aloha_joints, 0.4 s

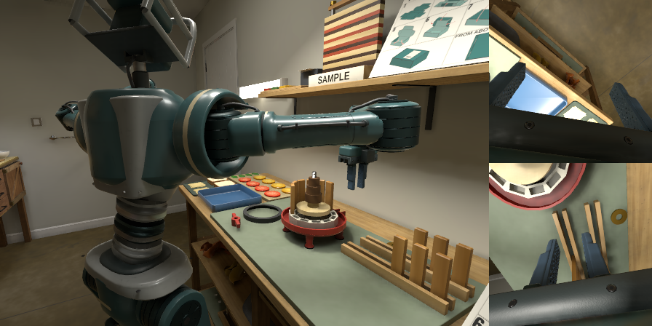R joints 97 68 -94 93 -87 92 -35, 463 -403 231, 0 0 -100, 86 -50 0, 30. L joints 145 84 -116 124 -68 110 -137, 302 359 353, 0 0 -100, 0 100 0, 110. Torso joints 489. Base. Camera -351 -561 461, 80 56 -20, 57 -82 -2
[2.534, 1.468, -2.026, 2.173, -1.195, 1.926, -2.389, 1.00, 1.689, 1.192, -1.646, 1.622, -1.525, 1.604, -0.614, 0.27, 0.489, 0.000, 0.000, 0.000]

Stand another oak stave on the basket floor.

[2.534, 1.468, -2.026, 2.173, -1.196, 1.926, -2.389, 1.00, 1.625, 1.484, -1.652, 1.708, -1.574, 1.547, -0.843, 0.27, 0.489, 0.000, 0.000, 0.000]
